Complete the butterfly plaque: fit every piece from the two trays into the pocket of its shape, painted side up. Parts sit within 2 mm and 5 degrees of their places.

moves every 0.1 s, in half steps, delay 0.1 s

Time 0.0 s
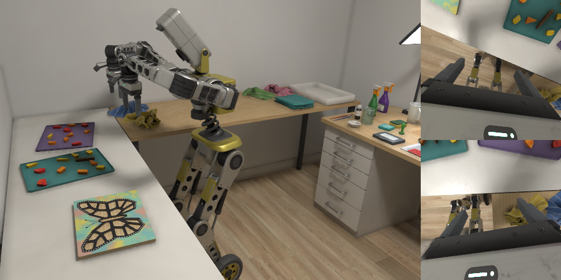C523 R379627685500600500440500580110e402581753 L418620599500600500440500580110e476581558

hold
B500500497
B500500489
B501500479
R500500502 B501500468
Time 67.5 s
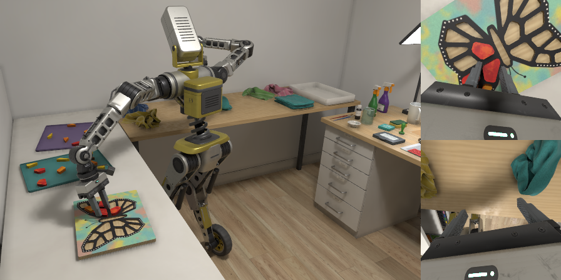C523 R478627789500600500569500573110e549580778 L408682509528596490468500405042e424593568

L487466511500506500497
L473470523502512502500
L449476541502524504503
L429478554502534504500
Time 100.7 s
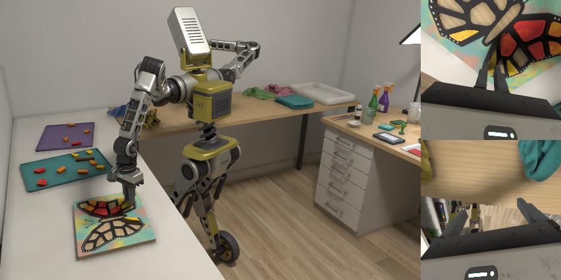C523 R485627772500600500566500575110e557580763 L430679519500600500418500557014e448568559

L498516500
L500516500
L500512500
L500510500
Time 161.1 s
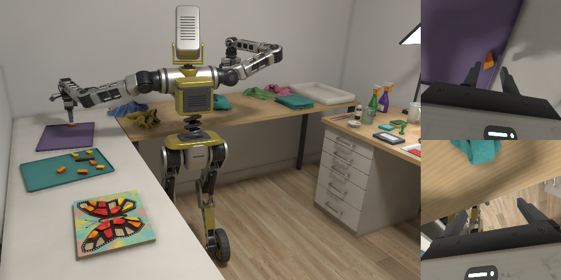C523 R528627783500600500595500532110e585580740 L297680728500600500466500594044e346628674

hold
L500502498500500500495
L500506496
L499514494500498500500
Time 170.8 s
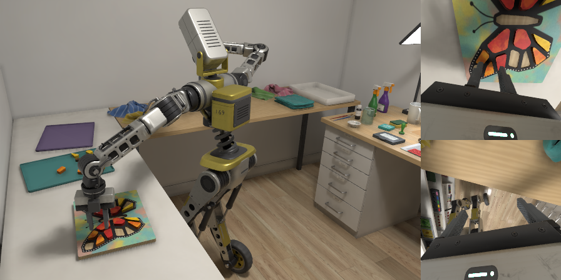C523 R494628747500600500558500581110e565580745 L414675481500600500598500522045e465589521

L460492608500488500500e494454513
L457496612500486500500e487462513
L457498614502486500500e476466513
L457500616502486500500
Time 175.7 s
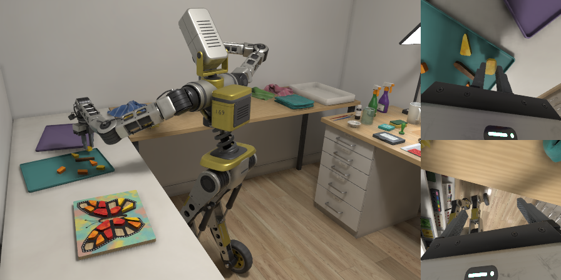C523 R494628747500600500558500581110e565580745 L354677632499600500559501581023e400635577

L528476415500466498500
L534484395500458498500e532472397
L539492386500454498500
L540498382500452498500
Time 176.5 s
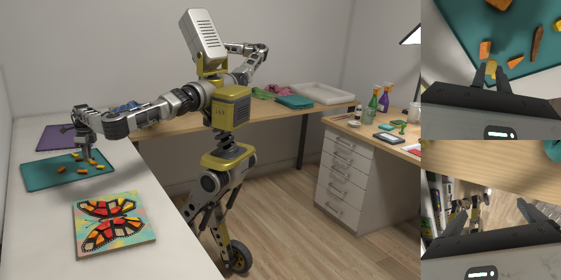C523 R494627747500600500558500581110e565580745 L370674585499600500496500600023e421605535

L538498381500450498500e563374477
L536498379500450500500
L538500379500452500500
L538500381500452500500
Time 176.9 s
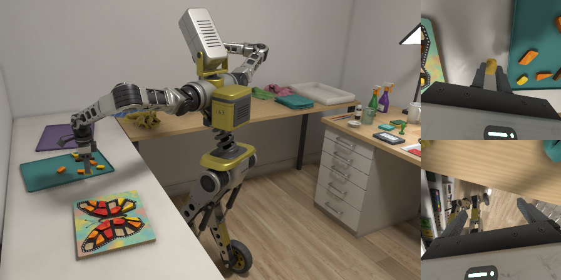C523 R494628747500600500558500581110e565580745 L379674559500600500459499591023e435581532

L538500381498452500500
L538500381498452498500
L538500381500452498500
L538500379500452500500
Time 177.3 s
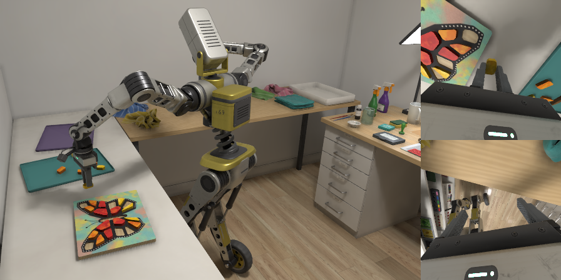C523 R494628747500600500558500581110e566580745 L387674533500600501429500570023e444575530

L538500381498452500500
L540500382498452500500
L538500381498452500500
L538500381500452500500
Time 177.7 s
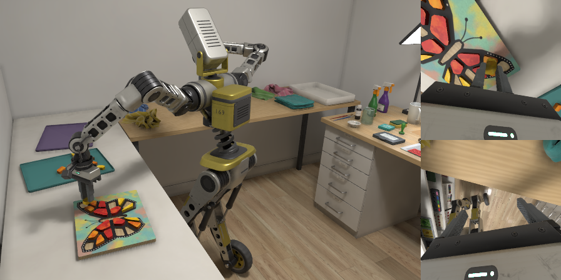C523 R494628747500600500558500581110e565580745 L396674507500600500408500540023e450576528

L537504383500452500500
L538510381498450500500
L537514383498452498500
L534518395498458500500e494566481
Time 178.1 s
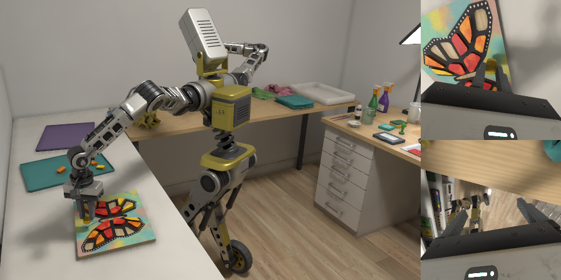C523 R494628747500600500558500581110e566580745 L405675481500600500400500504023e450585525

L528518409498464500500e498578482
L519514436498474500500e498568486
L510512461500484500500e494550495
L506506483e496528496
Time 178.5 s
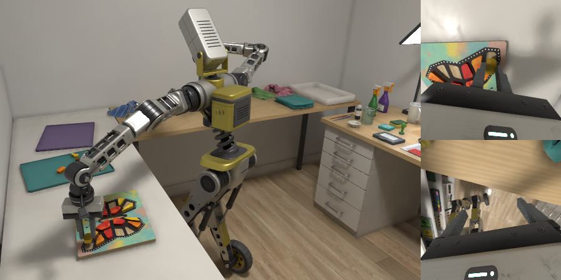C523 R494627747500600500558500581110e566581745 L410679467500600500401500483023e450599522

L503502494498498500500e502506498
hold
hold
L498504502
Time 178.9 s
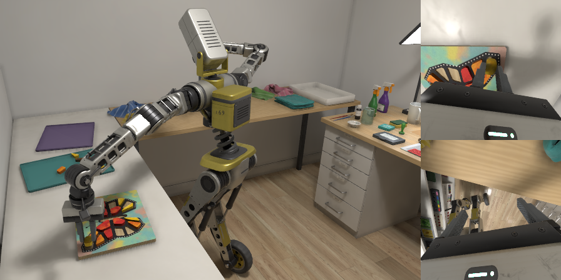C523 R494628747500600500558500581110e565581745 L410679466500600499402500482023e450600522

L500508504
L500510504
L500510500
L498510500
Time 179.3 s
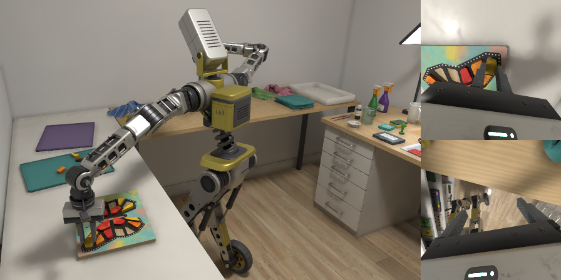C523 R494628747500600500558500581110e565581745 L410681467500600499402500482023e450601521

L500508500
L500506500
hold
hold
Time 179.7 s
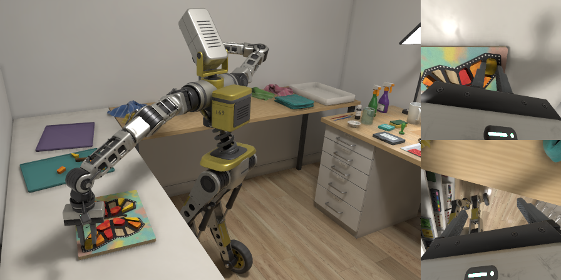C523 R494628747500600500558500581110e565581745 L410682467500600499402500482023e449602521

L500500500
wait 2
L500500500500500500514
L500500500500500500504
L500492500500500500495
L500480500
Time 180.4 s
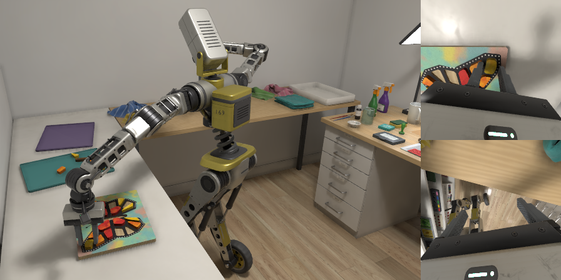C523 R494628747500600500558500581110e565581745 L410682467500600499402500482027e450601521

L497472508500500498495
L490472519502502500500
L477474540502504500513
L465478562500506500500
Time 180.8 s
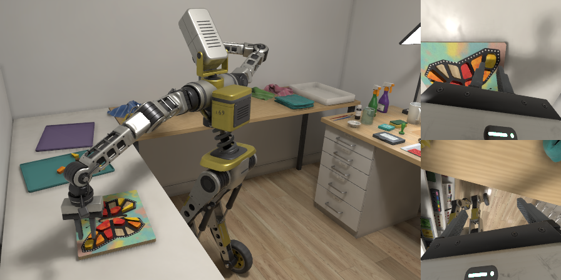C523 R494628747500600500558500581110e565581745 L408676469500600500401500483028e451595522

L452484583500506500500
L447492597500508500500
L442496602500510500500
L442498602500508500500
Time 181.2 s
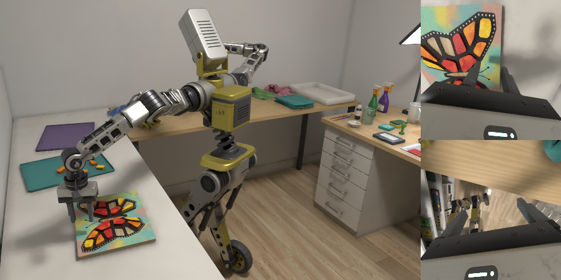C523 R494628747500600500558500581110e565581745 L397674488500600499401500489045e451586524

L442500602502508500500
L442500602502510500500
L442500602500510500500
L442500602500508500500
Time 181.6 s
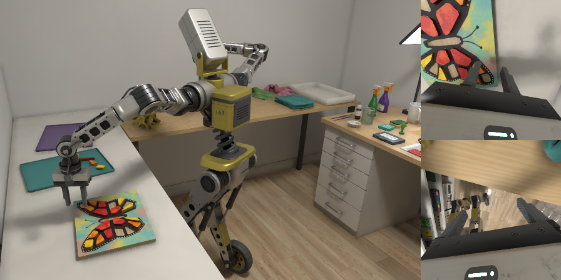C523 R494627747500600500558500581110e565581745 L384673510500600499400500496045e445584527

L442502602502508500500
L442502602502508500500
L442500602500508500500
L442500602500510500500
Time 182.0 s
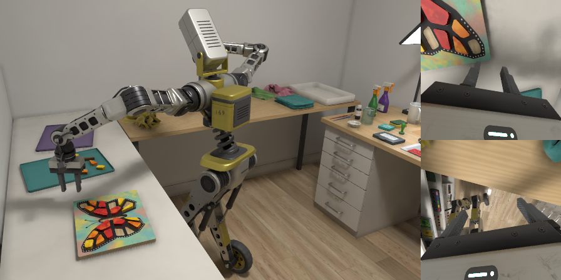C523 R494627747500600500558500581110e565581745 L371673533500600500400501502045e435589529

L442500602500510500500
L442500602500508500500
L442500602502508502500
L442502602502510502500
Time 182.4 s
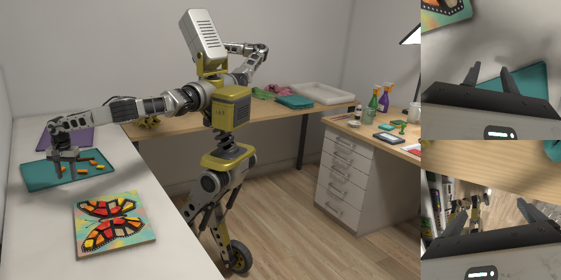C523 R494627747500600500558500581110e565581745 L358673555501600500400501509045e423603534

L442506602500510500500
L442514602500508500500
L445520596500508502500
L450522587500508502500
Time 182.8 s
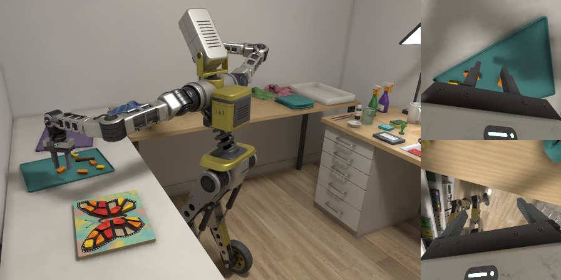C523 R494627747500600500558500581110e565581745 L346675577501600500401501515045e410622549

L462520568500506500500
L475514545500504500500
L485508522
L495504507500502502500
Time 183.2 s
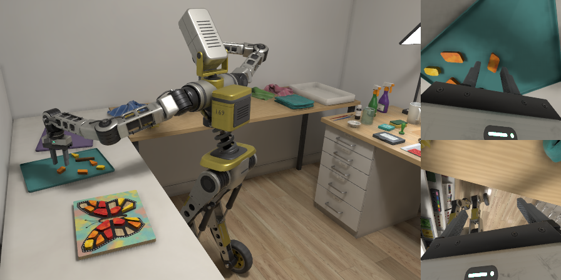C523 R494628747500600500558500581110e565581745 L338679590501600500402501519045e403627560

hold
hold
L500508500500498500495
L500516500
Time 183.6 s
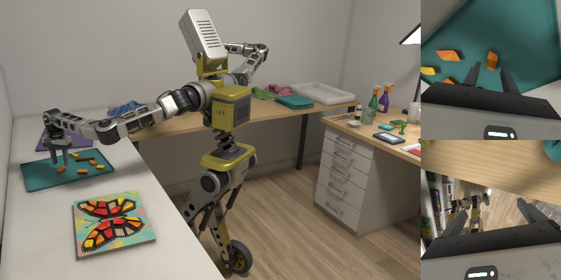C523 R494628747500600500558500581110e565581745 L338680590500600500402500519041e404627560

L500522500500498500495
L500522500
L500518500e500498500
L500512500
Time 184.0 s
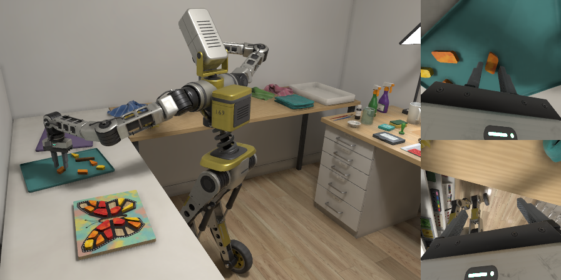C523 R494627747500600500558500581110e565580745 L338684590500600500402500518035e404628561

hold
L500502500500500500495
hold
L500500502500500500495
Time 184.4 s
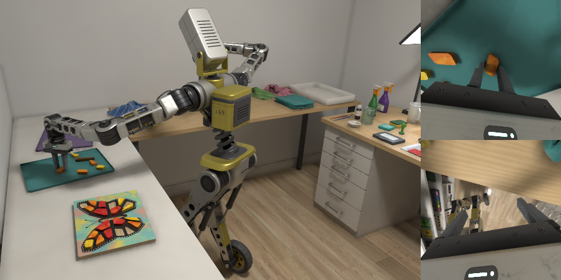C523 R494628747500600500558500581110e565580745 L338685590500600500402500518030e404628561

hold
L500498500500500500495
hold
L500496500500500500495
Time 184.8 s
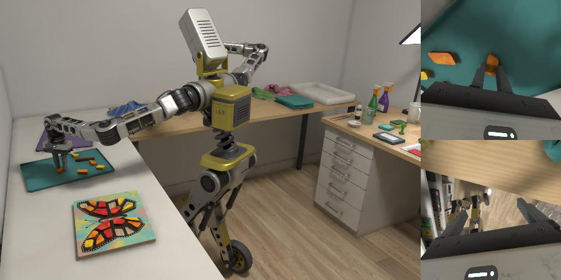C523 R494628747500600500558500581110e565580745 L338685590500600500402500518024e404628561

L500482500
L502468498500502500500
L512462487500508500500
L523464472500518500500
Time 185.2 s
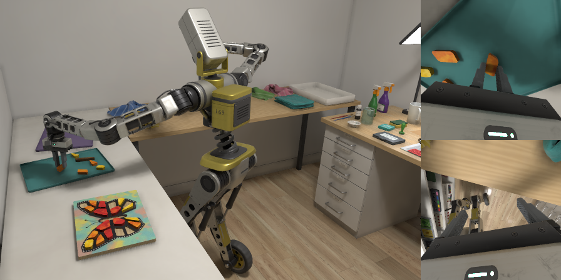C523 R494628747500600500558500581110e565580745 L338680590500600500402500520024e404626559

L542470448500534500500
L558476428500546500500
L572484414500556498500
L579492406500562498500
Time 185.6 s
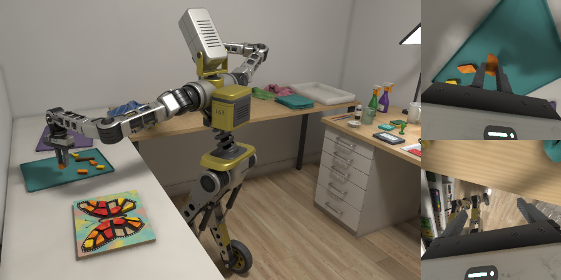C523 R494628747500600500558500581110e565580745 L349674578499600500411499546024e415616541

L581496403500566498500
L584498401500566498500e578382452
L584500401500566498500
L582500401502564500500
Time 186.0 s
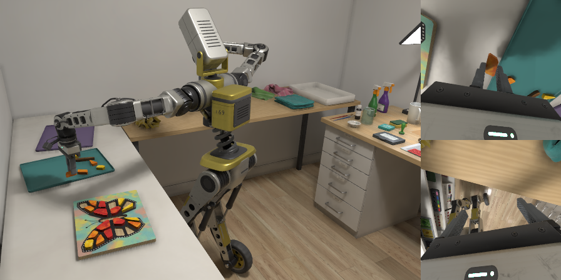C523 R494628747500600500558500581110e565581745 L367674557500600499443500583024e431591530

L582500401500564500500
L582500401500566500500
L582500401500566498500
L582500401498566498500
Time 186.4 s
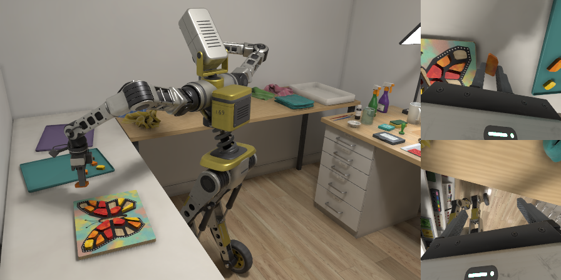C523 R494628747500600500558500581110e565580745 L385673535499600500489500599024e448580527

L581500403498566500500
L581500403500566500500
L581500403500566500500
L581504403498568500500
